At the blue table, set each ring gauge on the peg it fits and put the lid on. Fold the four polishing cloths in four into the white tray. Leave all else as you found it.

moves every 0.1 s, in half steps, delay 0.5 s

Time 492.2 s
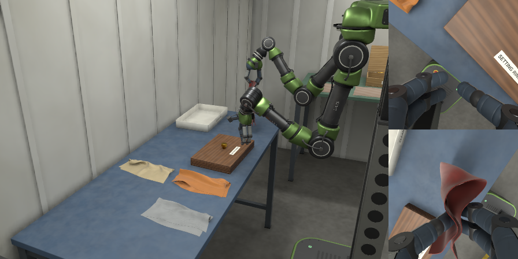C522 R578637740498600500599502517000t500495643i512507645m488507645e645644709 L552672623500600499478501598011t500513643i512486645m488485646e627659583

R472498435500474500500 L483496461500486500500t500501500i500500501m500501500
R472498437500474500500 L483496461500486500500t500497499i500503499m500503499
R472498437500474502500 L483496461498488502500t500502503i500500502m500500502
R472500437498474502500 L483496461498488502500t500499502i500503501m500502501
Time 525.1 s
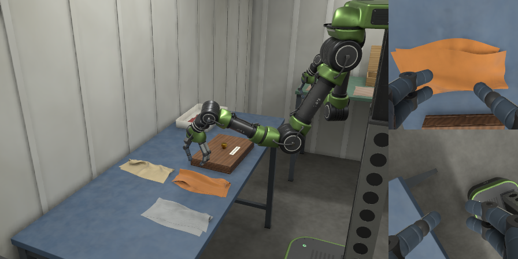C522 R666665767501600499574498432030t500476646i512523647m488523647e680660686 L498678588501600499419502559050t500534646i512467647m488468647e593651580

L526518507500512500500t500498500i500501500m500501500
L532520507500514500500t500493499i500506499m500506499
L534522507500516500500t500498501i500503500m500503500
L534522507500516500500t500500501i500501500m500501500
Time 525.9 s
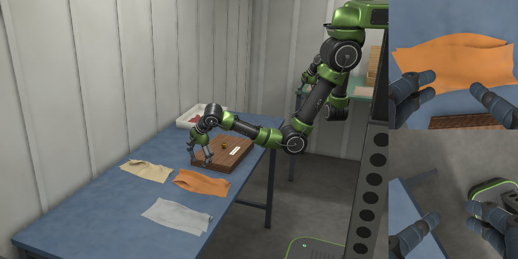C522 R666665767501600499574498432030t500476646i512523647m488523647e680660686 L502681589501600499423502564038t500528645i512472646m488472646e596652580

L534522507500514500500t500495500i500505500m500505500
L532522507500516500500t500495500i500505500m500505500
L532522507500516500500t500495500i500505500m500505500
L532524507500516500500t500495500i500505500m500505500
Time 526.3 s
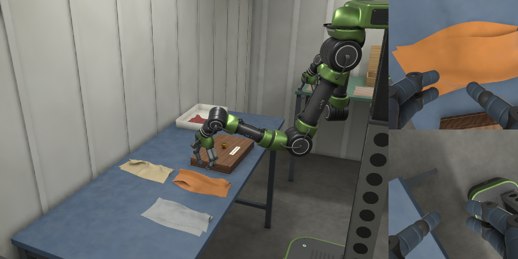C522 R666665767501600499574499432030t500476646i512523647m488523647e680660686 L507685590501600499430502571032t500525646i512475646m488476646e601654580

L532524507500516500500t500495500i500505500m500505500
L532522507502516500500t500495500i500505500m500505500
L532522507502516500500t500495500i500505500m500505500
L532522505500514500500t500495500i500505500m500505500
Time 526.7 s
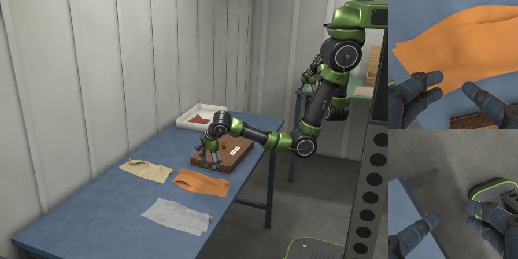C522 R666665767501600499574499432030t500476646i512523647m488523647e680660686 L513689592501600499436502577021t500519646i512480647m488481647e606656580

L528524505500512500500t500495500i500505500m500505500
L522524503500510500500t500495500i500505500m500505500
L516528503t500496500i500505500m500506500
L510530502500504500500t500498500m500503500
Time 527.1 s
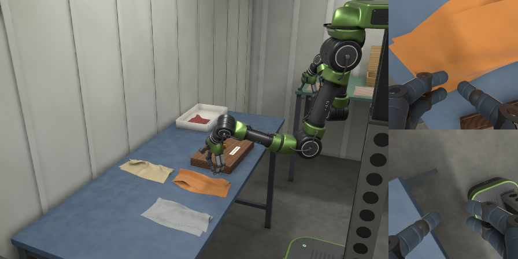C522 R666665767501600499574498432030t500476646i512523647m488523647e680660686 L518693593501600499444501583010t500513646i512486647m488486647e611657580

L504530500t500493497i500505498m500505498
L502528498t500486493i500511495m500510495
L502524498t500480489i500515492m500516492
L502520498t500485492i500512494m500513494
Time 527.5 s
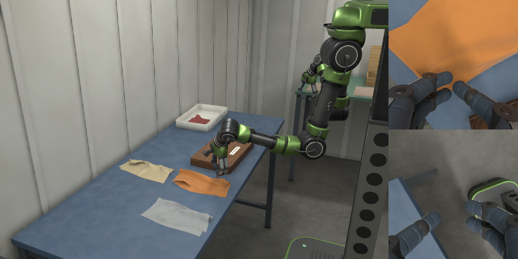C522 R666665767501600499574499432030t500476646i512523647m488523647e680660686 L523697594501600499450501587000t500507646i512491647m488492647e615658580

L502518500t500492496i500507497m500507497
L502514500t500486492i500512494m500512494
L502510500t500484490i500514493m500514493
hold
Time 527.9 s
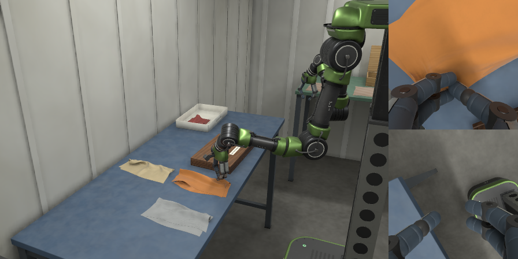C522 R666665767501600499574498432030t500476646i512523647m488523647e680660686 L523703594501600499451502587000t500502644i512496646m488496646e617658580

hold
Lt500485491
hold
hold
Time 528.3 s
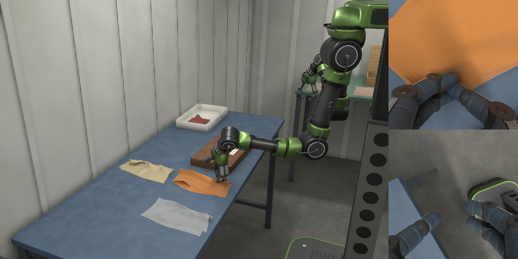C522 R666665767501600499574499432030t500476646i512523647m488523647e680660686 L523706594501600499451502587000t500501643i512496645m488497646e617658580

L508500496
L516500491
L524500487
L528498487
L529498485
L530498487
L529498485
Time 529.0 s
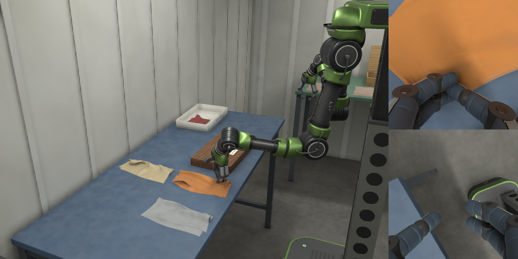C522 R666665767501600499574498432030t500476646i512523647m488523647e680660686 L524706594501600499451501587000t500500643i512497645m488497645e618658580

L530500487
L529500485
L529500485
L529500485
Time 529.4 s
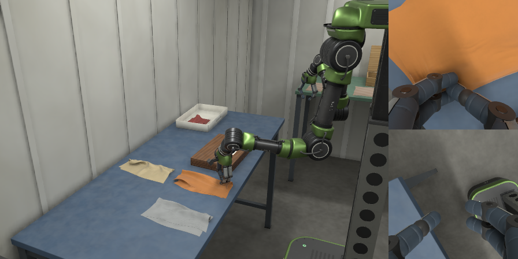C522 R666665767501600499574499432030t500476646i512523647m488523647e680660686 L528706592500600499451501587000t500500643i512497645m488497645e622659580

L530498487
L530500487
L529500485
L524500487
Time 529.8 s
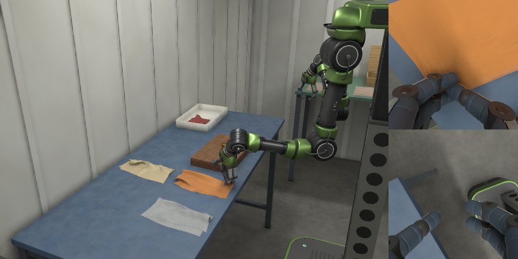C522 R666665767501600499574498432030t500476646i512523647m488523647e680660686 L532706590500600499451501587000t500500643i512497645m488497645e627659580

hold
hold
hold
hold
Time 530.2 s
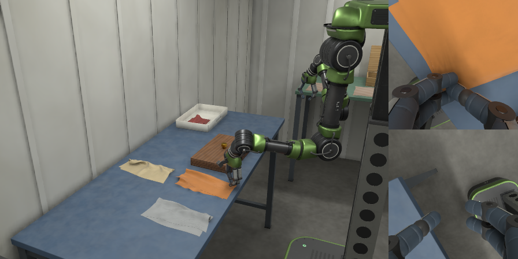C522 R666665767501600499574499432030t500476646i512523647m488523647e680660686 L537706588500600499451501587000t500500643i512497645m488497645e631660580

hold
hold
hold
hold
L500488498
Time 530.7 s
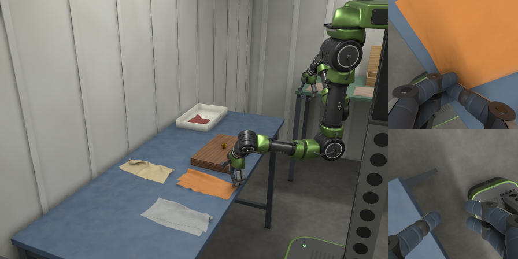C522 R666665767501600499574498432030t500476646i512523647m488523647e680660686 L540706586501600499451501587000t500500643i512497645m488497645e634660581

L496478498
L492474498500496500500
L486478500500490500500
L480484503500478500500
L474490505500470500500
L470496507500462500500
L468500507500460500500t500487493i500511495m500512494
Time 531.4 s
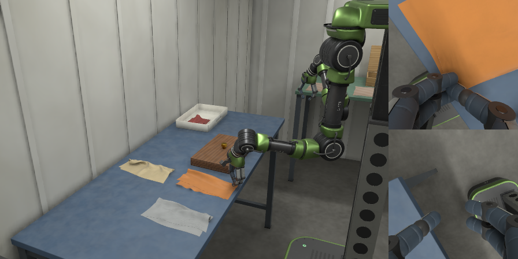C522 R666665767501600499574498432030t500476646i512523647m488523647e680660686 L540704586500600499451501587000t500500643i512497645m488497645e633660581

L466500507500460502500t500494496i500506497m500506497
L468500507500462502500t500500499i500501500m500501500
L474504505500468502500t500502501i500498501m500499501
L480508503500476500500m500499500
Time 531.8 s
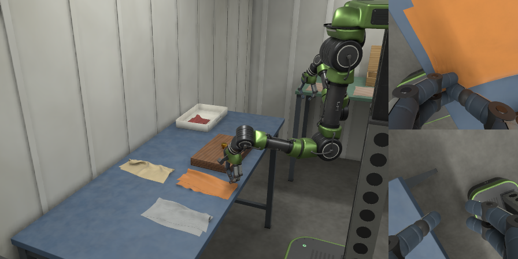C522 R666665767501600499574498432030t500476646i512523647m488523647e680660686 L536702587501600499440502580000t500500643i512497645m488497645e631660580

L490512500t500501500i500499500
L496516500
L500516500
L502516500
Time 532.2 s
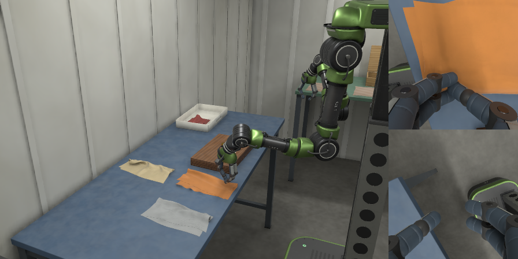C522 R666665767501600499574499432030t500476646i512523647m488523647e680660686 L530702588501600499423502564000t500503643i512496646m488496646e628660580

L502512498
L502510498
Lt500493497i500506498m500506498
Lt500485493i500511495m500511495
